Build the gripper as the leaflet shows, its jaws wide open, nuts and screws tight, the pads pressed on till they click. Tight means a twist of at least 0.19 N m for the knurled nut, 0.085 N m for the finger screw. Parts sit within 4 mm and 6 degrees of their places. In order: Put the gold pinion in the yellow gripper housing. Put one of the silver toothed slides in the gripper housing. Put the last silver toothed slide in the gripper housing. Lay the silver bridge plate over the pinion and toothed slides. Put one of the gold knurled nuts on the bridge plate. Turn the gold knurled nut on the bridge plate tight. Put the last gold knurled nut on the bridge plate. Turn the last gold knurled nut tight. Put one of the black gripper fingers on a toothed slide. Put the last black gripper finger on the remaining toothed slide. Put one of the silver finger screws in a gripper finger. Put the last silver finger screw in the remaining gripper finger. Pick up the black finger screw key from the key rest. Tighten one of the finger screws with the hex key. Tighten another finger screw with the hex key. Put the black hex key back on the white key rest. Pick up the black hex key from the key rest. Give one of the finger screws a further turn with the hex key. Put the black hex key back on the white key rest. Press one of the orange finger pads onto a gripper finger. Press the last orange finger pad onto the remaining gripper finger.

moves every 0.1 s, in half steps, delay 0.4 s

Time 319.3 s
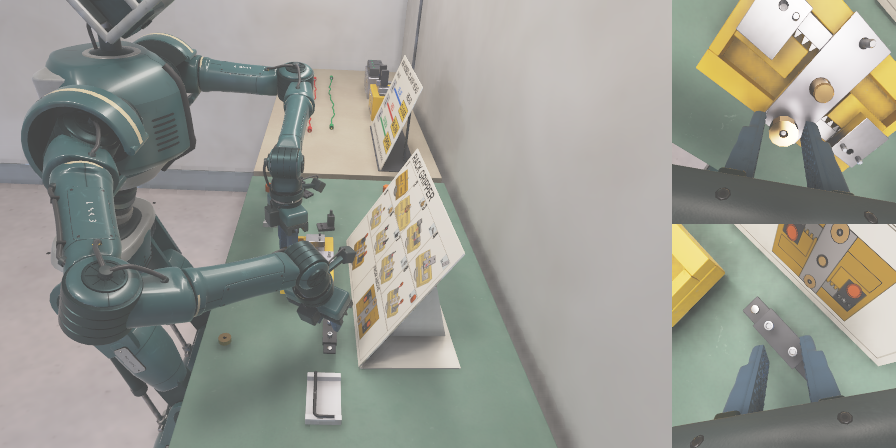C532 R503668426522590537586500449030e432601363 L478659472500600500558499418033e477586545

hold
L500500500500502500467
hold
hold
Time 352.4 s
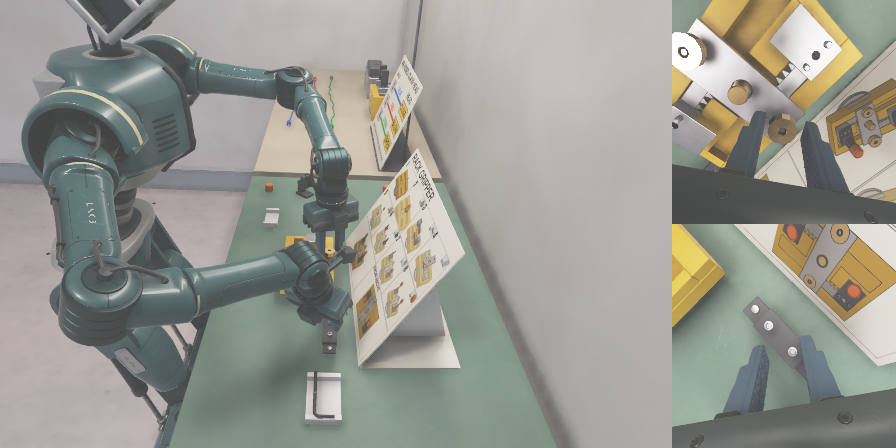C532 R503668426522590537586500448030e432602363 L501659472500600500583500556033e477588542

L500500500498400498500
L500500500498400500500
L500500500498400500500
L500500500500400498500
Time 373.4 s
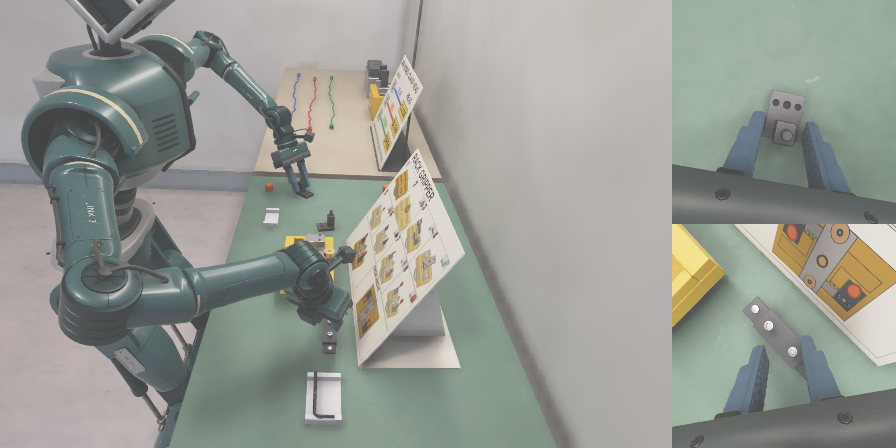C532 R503668426522590537586500448030e432602363 L481673576535589471436500423026e405587623

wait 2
L502484490500496500500
L504466476500492500500
L506450454502486500500
L507444434502482502500
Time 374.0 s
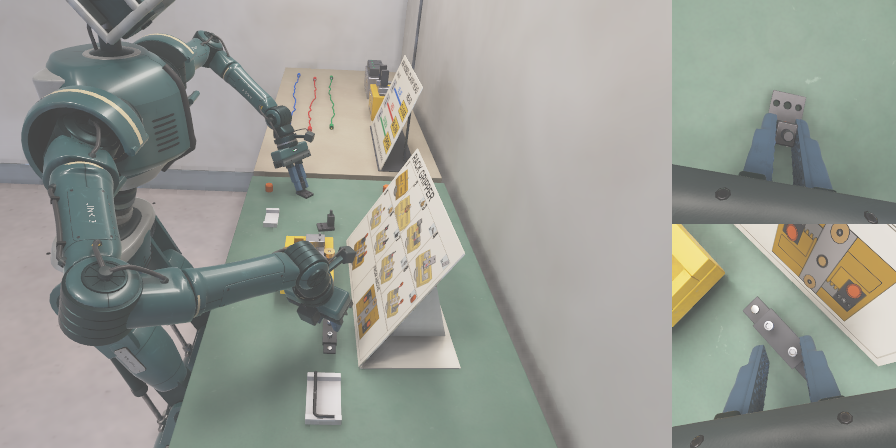C532 R503668426522590537586500448030e432602363 L481673576535589471436500423015e405587623

L511448418500480502500
L511454412500478502500
L511460408500478502500
L511464406500478500500e608488469
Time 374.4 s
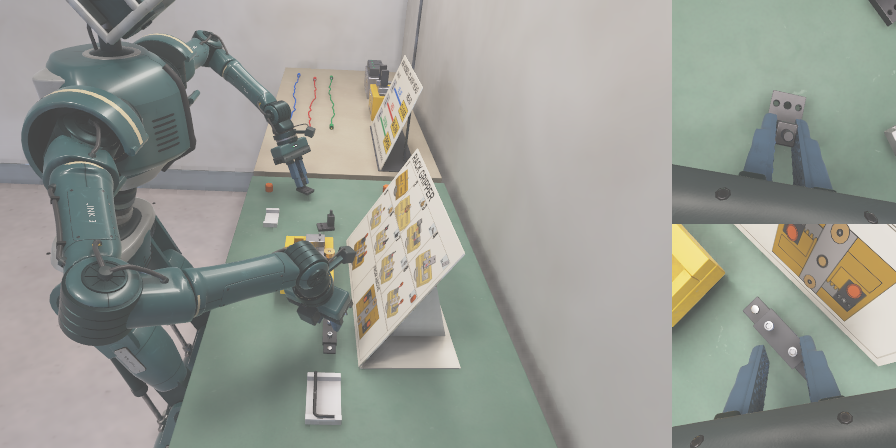C532 R503668426522590537586500448030e432602363 L481667571537589474441500419015e405586623

L511470404500476500500e618486455
L511472404500476500500e618492441
L509476402500478500500e619494423
L511480402500478498500e613494413
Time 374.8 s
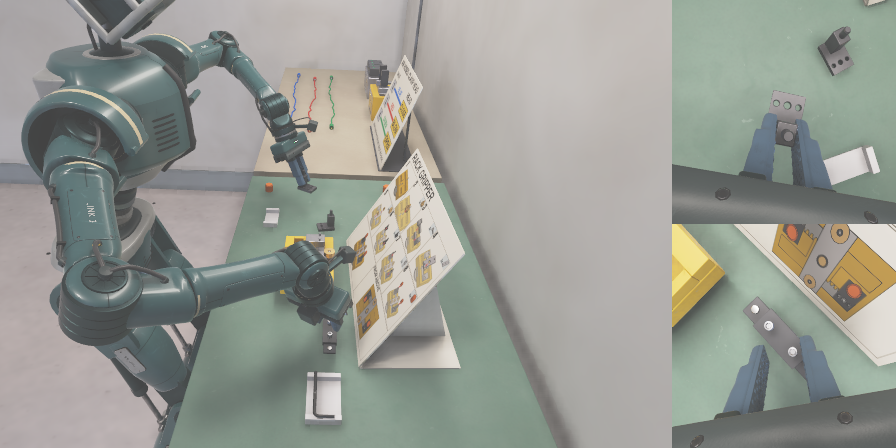C532 R503668426522590536586500448030e432602363 L483655549539590481457500410015e426585619

L511482402500478498500e603494403
L511486400498478498500e591500393
L511490400498478498500e579506385
L509494400500478498500e567510381
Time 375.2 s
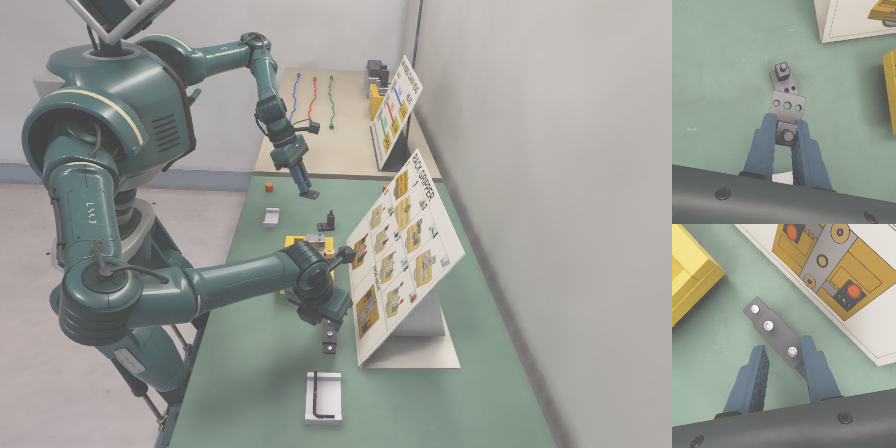C532 R503668426522590536586500448030e432602363 L486649528542590488473500404015e452583603

L509500402500480496500e553510382
L509506410498482496500e537510392
Re502494500 L507512436498486496500e521514422
L502518462498492498500
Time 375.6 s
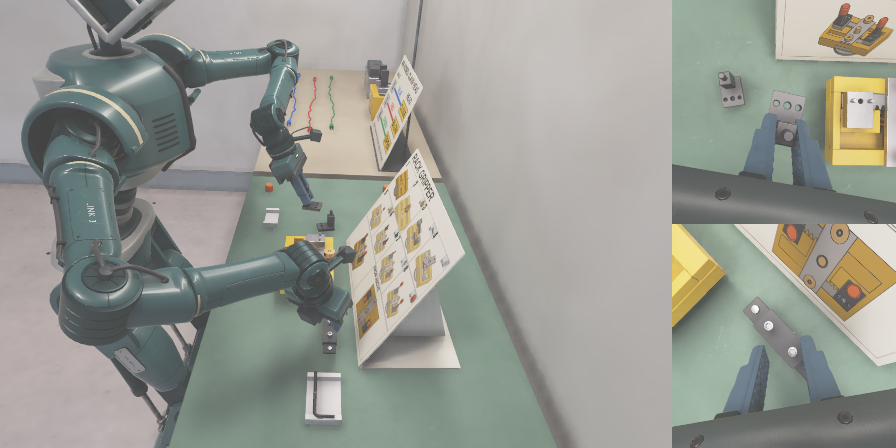C532 R503668426522590536586500448030e432601363 L488647508544590495488500401015e467583585

L500512484
L500504496
L500500500500500500500
hold
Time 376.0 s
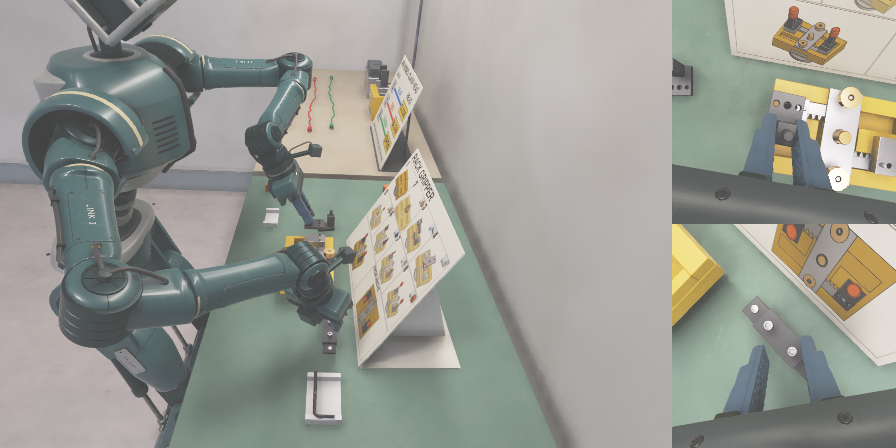C532 R503668425522590537586500448030e432601363 L489649489546589501502500400015e476587560

hold
L502506502
L502510502
L502512502
L502512500
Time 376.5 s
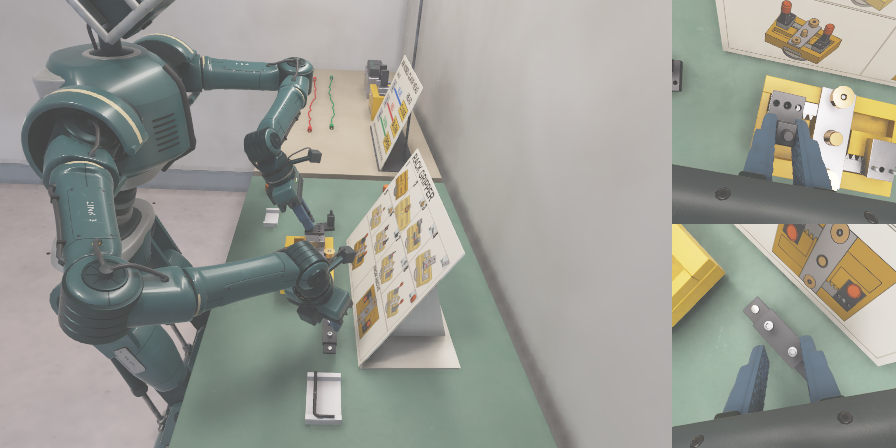C532 R503668426522590537586500448030e432601363 L490650487546589501503499400015e476587559

L502512500
L500512500
L500508500
L500504500
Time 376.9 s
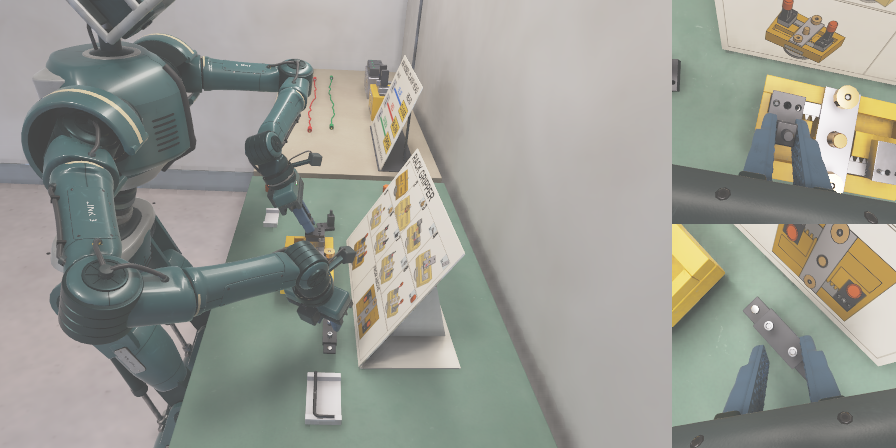C532 R503668426522590537586500448030e432601363 L490653488546589501503500400015e476588560

hold
hold
hold
L500500500500500500514
